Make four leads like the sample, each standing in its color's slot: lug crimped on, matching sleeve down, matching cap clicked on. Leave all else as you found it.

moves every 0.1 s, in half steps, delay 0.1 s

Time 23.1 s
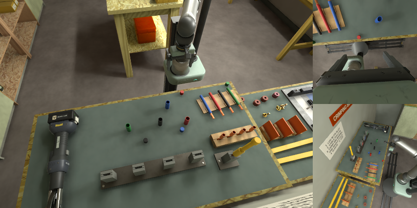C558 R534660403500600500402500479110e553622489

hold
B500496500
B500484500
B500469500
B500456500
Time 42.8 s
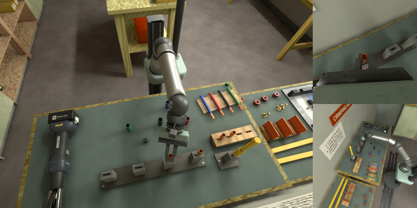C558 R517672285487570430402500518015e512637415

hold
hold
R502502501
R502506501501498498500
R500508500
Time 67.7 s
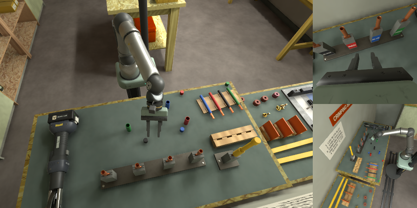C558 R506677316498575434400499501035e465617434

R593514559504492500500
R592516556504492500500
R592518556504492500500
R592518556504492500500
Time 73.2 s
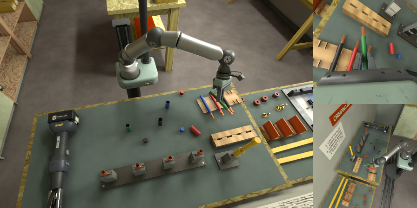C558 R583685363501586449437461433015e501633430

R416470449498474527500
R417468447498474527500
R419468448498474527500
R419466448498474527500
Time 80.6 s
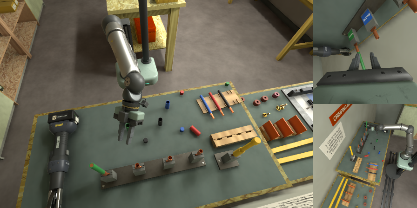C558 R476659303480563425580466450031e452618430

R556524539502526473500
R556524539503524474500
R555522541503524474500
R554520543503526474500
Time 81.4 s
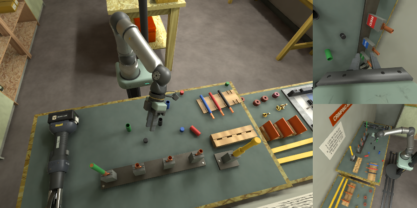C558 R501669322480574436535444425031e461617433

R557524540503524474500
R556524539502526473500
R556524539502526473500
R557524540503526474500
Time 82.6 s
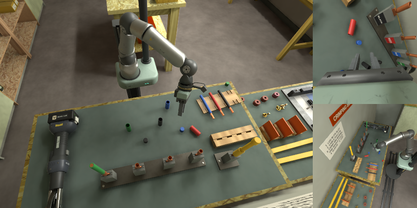C558 R539685348495585448454451426031e472618434

R558522539501524475500
R558522539502524473500
R557522538502526473500
R557520540502526473500
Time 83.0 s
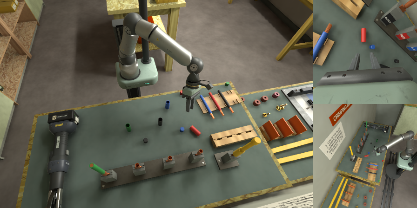C558 R551689356501586449434462435031e477619435

R557520540503524474500
R557522538503524474500
R557522538502526473500
R558522539502526473500
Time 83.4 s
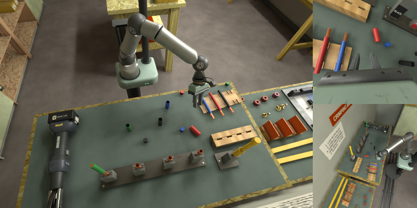C558 R564694365508586449416478450031e482620436

R557522538502524473500
R554524534501524475500
R545522531502520480500
R534516522502514485500
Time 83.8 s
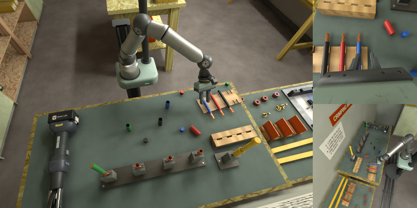C558 R576699373515584448406497467031e488622438

R519510511501510491500
R508504507500504496500
hold
R500500500
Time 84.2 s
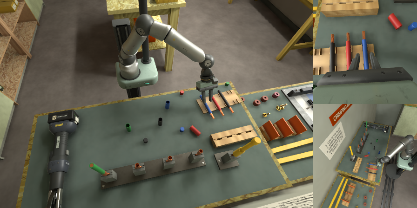C558 R578700374516584448405500470031e489622438

hold
hold
hold
R499514497
R499526497500498500500
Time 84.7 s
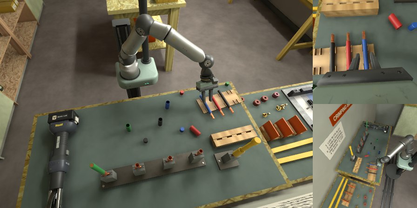C558 R578700374517584448405500469031e490622438

R499530497
R500526500e503506490
R500520500
R498512499
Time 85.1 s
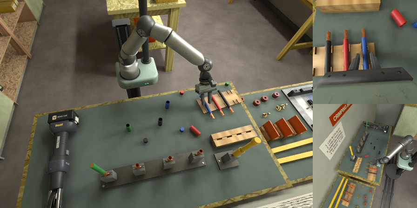C558 R578707374517584448405500469031e490624436

R500506500
hold
hold
R500500500500500500469
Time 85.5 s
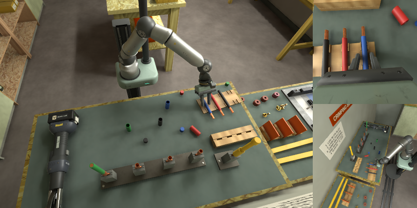C558 R578708374517584448405500469031e491624436

hold
hold
hold
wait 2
R498474499
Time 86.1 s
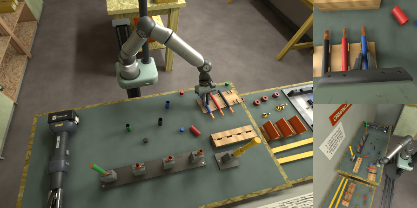C558 R578708374517584448405500469015e491624436

R495446497499498502500
R483432485499490509500
R472434472499484518500
R463452464499478522500
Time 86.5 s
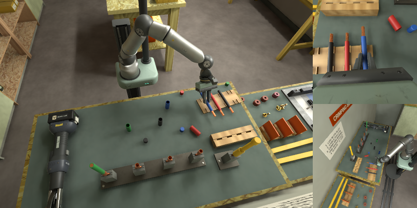C558 R575697371515585449407495464015e486622437

R458468461498474524500
R454476457498474527500
R455480458497474529500
R455480458496474527500
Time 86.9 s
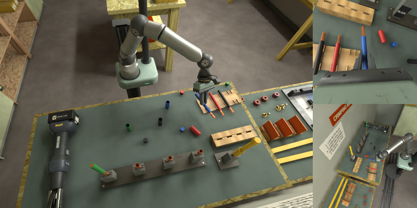C558 R566689362508586450419477447015e483621434

R454478457497476526500
R454474457498476527500
R456472456498474527500
R456470456498474527500
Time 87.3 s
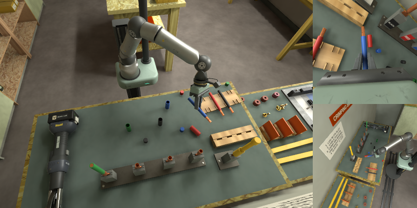C558 R554683351500586449440459431015e480622431

R455470458497474529500
R455470458496474527500
R456468456497474526500
R455468455498474527500
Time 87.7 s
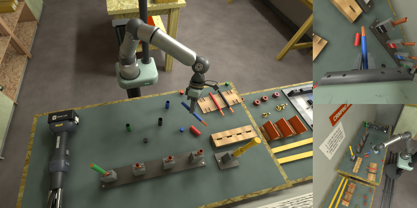C558 R546677343493584447462448423015e478622429

R456472456498474527500
R455472458497474526500
R454472457497474526500
R455472455497474529500e484504484
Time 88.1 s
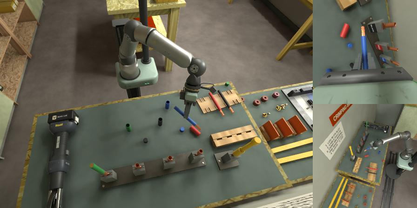C558 R534670332487581443493442419015e475623426

R456474456497474529500
R456474456498474527500
R458474457497474526500
R456474456497474526500
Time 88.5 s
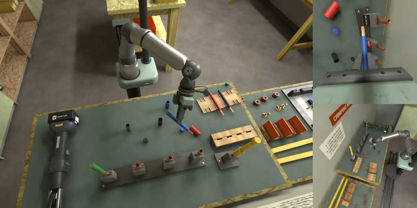C558 R524664322482577438522442422015e472624423

R456472456498474527500
R456470456498474527500
R458472457497474526500
R456470456496474527500
